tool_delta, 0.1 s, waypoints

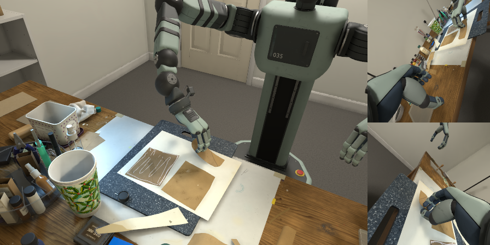R 51 511 563, 12 98 -12, 67 -17 -72, 6, tips 14 33 102, 18 51 104, 3 53 104, -10 51 102. L 395 415 433, -14 99 -9, 85 16 50, 52, tips 13 -7 105, 17 -72 105, 3 -72 105, -11 -72 102. Camera 1307, 0 60 80, 100 -1 0

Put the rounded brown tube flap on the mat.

R500500500499500500506t499495502i500503502m500500501r500498500 L499500500500500500501t500500500i500500500m500500501r500500500
